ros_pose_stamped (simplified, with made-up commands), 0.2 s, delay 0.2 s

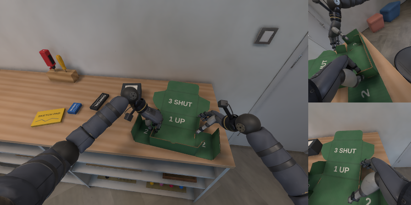R 565 -127 77, -3 66 -75, 96 -18 -19, 96, tips 15 -12 123, 22 106 124, 4 106 126, -13 107 121, -28 104 102. L 505 85 43, -10 -1 -99, -5 100 -1, 0, tips 16 -40 124, 17 -51 125, 7 -45 63, -10 -43 56, -22 -42 51. Base. Camera 130 15 621, 70 13 -71, 18 -98 0
right_pose: {position: {x: 0.5652, y: -0.1274, z: 0.0765}, orientation: {x: -0.741, y: -0.573, z: -0.201, w: 0.287}}
right_gripper: {position: 0.0960}
right_thumb: {thumb_x: 0.0154, thumb_y: -0.0120, thumb_z: 0.1231}
right_index: {index_x: 0.0216, index_y: 0.1064, index_z: 0.1235}
right_middle: {middle_x: 0.0044, middle_y: 0.1065, middle_z: 0.1257}
right_ring: {ring_x: -0.0128, ring_y: 0.1072, ring_z: 0.1214}
right_little: {little_x: -0.0284, little_y: 0.1043, little_z: 0.1023}
left_pose: {position: {x: 0.5049, y: 0.0848, z: 0.0431}, orientation: {x: 0.026, y: -0.998, z: 0.004, w: 0.052}}
left_gripper: {position: 0.0000}
left_thumb: {thumb_x: 0.0156, thumb_y: -0.0403, thumb_z: 0.1236}
left_index: {index_x: 0.0167, index_y: -0.0514, index_z: 0.1251}
left_middle: {middle_x: 0.0066, middle_y: -0.0449, middle_z: 0.0628}
left_ring: {ring_x: -0.0105, ring_y: -0.0430, ring_z: 0.0556}
left_little: {little_x: -0.0221, little_y: -0.0423, little_z: 0.0506}
base: {forward: 0.0000, left: 0.0000, turn_left: 0.000}

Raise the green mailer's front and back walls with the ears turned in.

right_pose: {position: {x: 0.5323, y: -0.1204, z: 0.0881}, orientation: {x: -0.736, y: -0.565, z: -0.218, w: 0.302}}
right_thumb: {thumb_x: 0.0153, thumb_y: -0.0124, thumb_z: 0.1235}
right_index: {index_x: 0.0203, index_y: 0.1054, index_z: 0.1248}
right_middle: {middle_x: 0.0044, middle_y: 0.1063, middle_z: 0.1258}
right_ring: {ring_x: -0.0129, ring_y: 0.1073, ring_z: 0.1214}
right_little: {little_x: -0.0278, little_y: 0.1041, little_z: 0.1026}
left_pose: {position: {x: 0.5035, y: 0.0858, z: 0.0369}, orientation: {x: 0.027, y: -0.998, z: 0.001, w: 0.051}}
left_thumb: {thumb_x: 0.0252, thumb_y: -0.0718, thumb_z: 0.1068}
left_index: {index_x: 0.0228, index_y: -0.0235, index_z: 0.1091}
left_middle: {middle_x: 0.0066, middle_y: -0.0449, middle_z: 0.0627}
left_ring: {ring_x: -0.0107, ring_y: -0.0433, ring_z: 0.0553}
left_little: {little_x: -0.0217, little_y: -0.0422, little_z: 0.0506}
